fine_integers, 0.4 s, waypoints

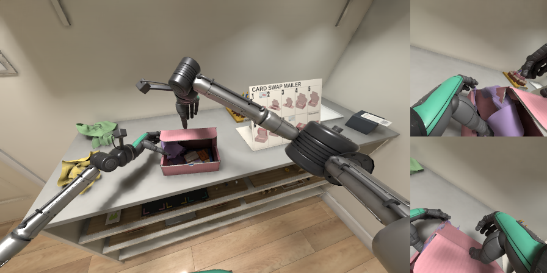R 580 20 198, 2 0 -100, 100 1 2, 41, tips 15 19 125, 21 75 125, 4 75 125, -12 75 122, -28 77 109. L 580 106 88, 20 -87 -45, -98 -22 -1, 96, tips 15 12 123, 21 -107 124, 5 -106 126, -13 -107 122, -28 -104 102. Base. Head -6 33. Camera 148 -9 492, 75 -9 -66, -10 -99 1
57987,1950,19779,21979,22272,230,4071,1467,1890,12450,2109,7462,12523,412,7460,12496,-1249,7499,12164,-2763,7747,10882,57951,10599,8821,17359,-13949,10796,9600,1472,1208,12295,2124,-10696,12359,458,-10608,12574,-1305,-10669,12198,-2829,-10449,10216,0,0,0,-1017,5789

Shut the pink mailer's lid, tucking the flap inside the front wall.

58099,1920,19518,21960,22252,229,3848,1452,2121,12424,2107,7521,12573,389,7414,12473,-1226,7485,12147,-2767,7748,10884,57732,10420,7621,18674,-14900,9594,9600,1493,1186,12334,2123,-10596,12466,350,-10630,12567,-1299,-10667,12201,-2792,-10423,10207,-9,42,0,-993,5791
